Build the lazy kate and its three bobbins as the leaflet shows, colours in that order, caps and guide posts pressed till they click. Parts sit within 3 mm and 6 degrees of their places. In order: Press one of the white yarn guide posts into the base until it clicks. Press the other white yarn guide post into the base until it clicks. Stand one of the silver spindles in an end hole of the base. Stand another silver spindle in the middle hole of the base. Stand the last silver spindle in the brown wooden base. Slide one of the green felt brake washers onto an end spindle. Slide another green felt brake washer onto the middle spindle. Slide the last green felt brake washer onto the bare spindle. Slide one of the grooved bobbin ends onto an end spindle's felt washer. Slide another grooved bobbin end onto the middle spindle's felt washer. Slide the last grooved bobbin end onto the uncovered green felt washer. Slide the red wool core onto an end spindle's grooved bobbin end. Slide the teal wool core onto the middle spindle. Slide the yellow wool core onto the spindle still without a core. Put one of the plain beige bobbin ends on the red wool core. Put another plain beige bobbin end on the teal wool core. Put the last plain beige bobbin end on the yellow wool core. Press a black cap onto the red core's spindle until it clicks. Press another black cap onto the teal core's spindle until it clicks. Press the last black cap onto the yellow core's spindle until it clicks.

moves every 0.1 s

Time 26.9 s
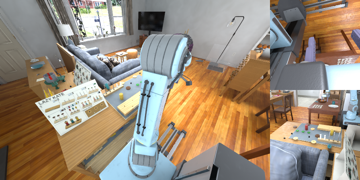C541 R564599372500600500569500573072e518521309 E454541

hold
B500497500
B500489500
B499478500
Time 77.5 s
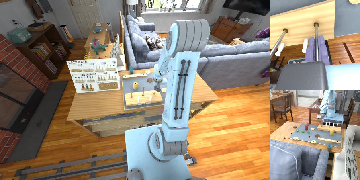C551 R543648371500600499599500515007e539530324 E490552

hold
hold
R500501500500500500514
R500501500500500500511
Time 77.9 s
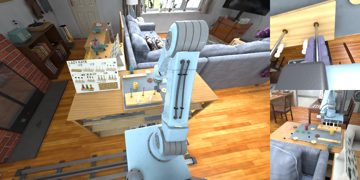C551 R543649371500600499599500515007e539531325 E490552

hold
hold
R499499500
R499496500
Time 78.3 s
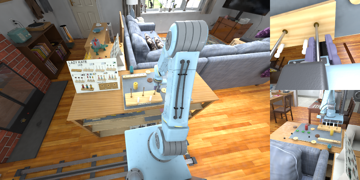C551 R543649371500600499599500515019e539531325 E490552

R498490500
R499480500
R500471500
R501469501
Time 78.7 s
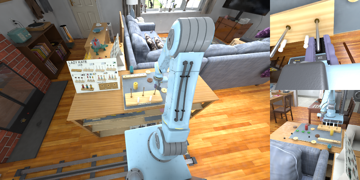C551 R543641371500600499599500515018e539527319 E490552

R502473504500500500537
R507486514497500499500
R514498526494500499500
R519510535490500499500
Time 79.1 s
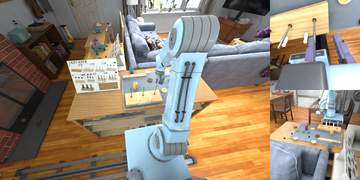C551 R546634377501600495599500515043e540528320 E490552

R521515538487500498500
R522519539485500498500
R522521539485500498500
R521523537486500498500
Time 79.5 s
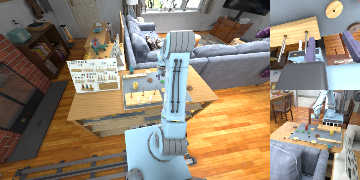C551 R555642393503597474599500515055e542544341 E490552

R520524537486500498500
R518525533487500498500
R516525529488500498500
R514525525490500498500
